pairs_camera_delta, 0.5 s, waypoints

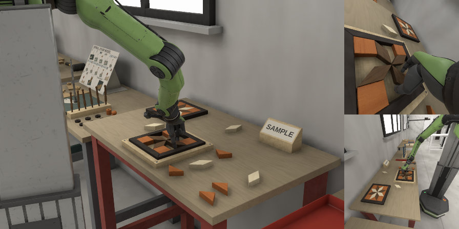R 16 111 1590, 15 94 32, 20 -34 92, 29, tips 15 17 124, 15 77 125, 6 44 74, -10 40 66. Base. Camera 683, -4 -94 -34

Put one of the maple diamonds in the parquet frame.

position x=-8 y=-43 z=+8 rotation rx=+0.2 ry=-0.1 rz=-2.1 grip=+2 thumb thumb_x=+0 thumb_y=-2 thumb_z=+0 index index_x=+0 index_y=+2 index_z=+0 middle middle_x=+0 middle_y=+0 middle_z=+0 ring ring_x=+0 ring_y=+0 ring_z=+0 | base forward=+0 left=+0 turn_left=+0.0
